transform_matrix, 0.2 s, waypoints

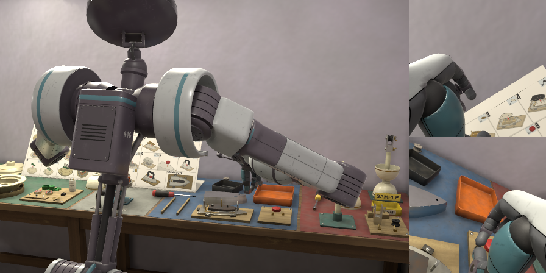R 657 -208 105, 9 -1 -100, 97 -23 9, 0, tips 24 45 133, 27 70 135, 9 55 84. L 845 301 343, 36 5 -93, -93 -10 -36, 39, tips 22 -17 145, 22 -99 147, 9 -54 92. Base. Camera -988 -625 677, 92 35 -20, 35 -93 0
right matrix: 0.229 0.970 0.086 0.657 0.973 -0.229 -0.010 -0.208 0.010 0.086 -0.996 0.105; gripper: 0.000; thumb: 0.024 0.045 0.133; index: 0.027 0.070 0.135; middle: 0.009 0.055 0.084
left matrix: 0.110 -0.926 0.360 0.845 -0.994 -0.101 0.045 0.301 -0.006 -0.363 -0.932 0.343; gripper: 0.039; thumb: 0.022 -0.017 0.145; index: 0.022 -0.099 0.147; middle: 0.009 -0.054 0.092
base: 0.000 0.000 0.000

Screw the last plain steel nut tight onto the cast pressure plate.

right matrix: 0.074 0.994 0.074 0.647 0.997 -0.075 0.005 -0.165 0.010 0.074 -0.997 0.104; thumb: 0.025 0.048 0.132; index: 0.028 0.067 0.134
left matrix: 0.110 -0.927 0.360 0.845 -0.994 -0.100 0.045 0.301 -0.006 -0.362 -0.932 0.343; thumb: 0.022 -0.018 0.146; index: 0.022 -0.098 0.147
